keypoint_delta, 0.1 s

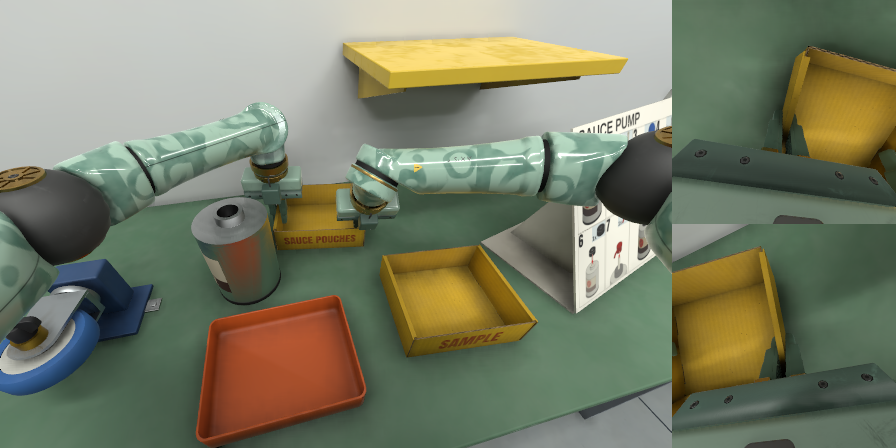R 53 385 445, -3 87 49, 100 0 6, 6. L -125 384 460, -1 100 9, 100 1 6, 6. Base. Camera 412, 0 66 75, 100 0 0

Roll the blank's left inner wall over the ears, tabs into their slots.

R501516501505501499496501499 L499517500495501499504501499 B500500500
